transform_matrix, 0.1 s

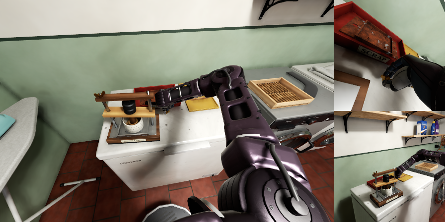R 559 -290 38, 0 0 -100, 72 -70 0, 11, tips 12 26 104, 20 48 105, 5 52 105, -8 34 49, -18 34 45. Base. Head -30 46. Camera 121 -43 569, 59 -35 -73, -50 -86 0
matrix: 0.697 0.717 -0.001 0.559 0.717 -0.697 0.000 -0.290 -0.001 0.000 -1.000 0.038; gripper: 0.011; thumb: 0.012 0.026 0.104; index: 0.020 0.048 0.105; middle: 0.005 0.052 0.105; ring: -0.008 0.034 0.049; little: -0.018 0.034 0.045
base: 0.000 0.000 0.000
head: -0.528 0.811

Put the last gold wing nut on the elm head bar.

matrix: 0.671 0.741 -0.002 0.563 0.741 -0.671 0.000 -0.296 -0.001 -0.002 -1.000 0.048; gripper: 0.000; thumb: 0.013 0.033 0.103; index: 0.019 0.044 0.104; middle: 0.005 0.049 0.104
